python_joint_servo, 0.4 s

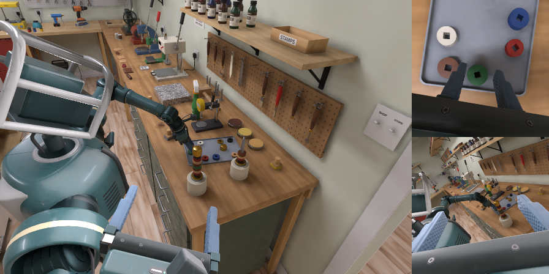R joints 26 65 45 117 -38 82 6, 259 -299 488, 34 94 -7, 90 -35 -26, 110. L joints 95 84 -111 118 -113 52 35, 444 377 46, 45 -5 -89, -12 -99 0, 43. Torso joints 416. Base. Camera 236 -525 778, 24 77 -59, 96 -27 3
right.servo_j([0.461, 1.135, 0.793, 2.036, -0.662, 1.433, 0.104])
right.gripper.move(0.110)
left.servo_j([1.657, 1.472, -1.939, 2.057, -1.967, 0.910, 0.602])
left.gripper.move(0.043)
torso.move(0.416)
base.move(0.000, 0.000, 0.000)

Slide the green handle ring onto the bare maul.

left.servo_j([1.596, 1.447, -1.964, 2.031, -2.032, 0.838, 0.645])
